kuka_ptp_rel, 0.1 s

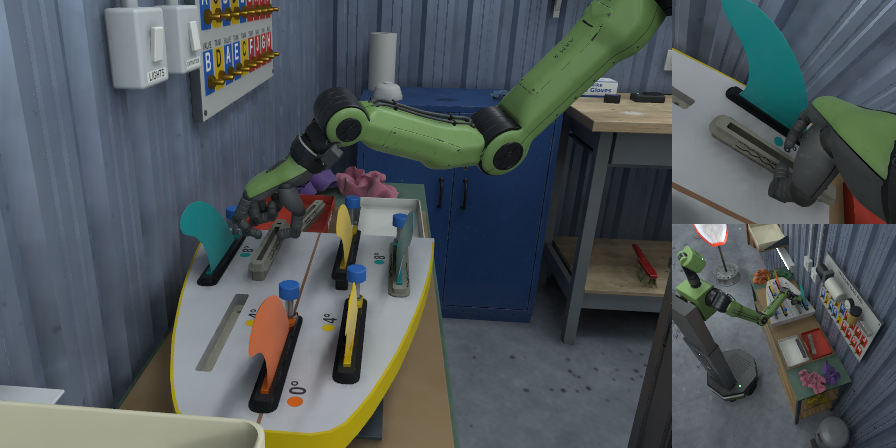R joints 29 22 78 -76 31, 618 -383 124, 0 -2 -100, 80 -60 1, 12, tips 18 28 106, 18 65 108, 6 44 63, -10 43 56. Torso joints 778. Base. Camera 967 400 485, -48 -80 -36, -86 51 1

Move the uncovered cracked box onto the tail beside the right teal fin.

PTP_REL {A1 0.31, A2 0.34, A3 1.74, A4 -2.47, A5 1.60}
GRIP(11.4)
SET_middle({middle_x 0.0, middle_y 0.0, middle_z 3.0})
SET_ring({ring_x 0.0, ring_y -1.0, ring_z 3.0})
